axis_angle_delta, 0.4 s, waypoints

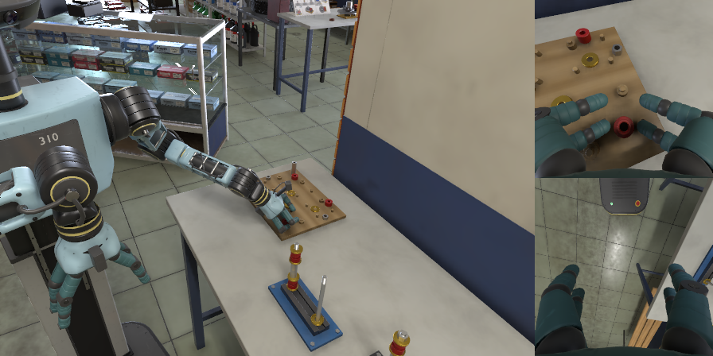R 412 -8 292, 0 0 -100, 0 100 0, 112, tips 19 -66 131, 19 66 131, -19 66 131, -19 -66 131. L 286 591 26, 40 60 -70, 83 -55 0, 33, tips 19 24 110, 19 -25 109, -19 -24 109, -19 24 109. Base. Camera 883 -94 802, -60 57 -57, 67 74 3

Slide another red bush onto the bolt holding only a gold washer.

right position: 0.0 0.0 0.0
left position: 0.0 0.0 0.0; rotation: 0.30 -0.95 0.08 0.5; gripper: 2.2; thumb: 0.0 -0.7 0.0; index: 0.0 0.5 0.0; middle: 0.0 0.5 0.0; ring: 0.0 -0.5 0.0
base: 0.0 0.0 0.0
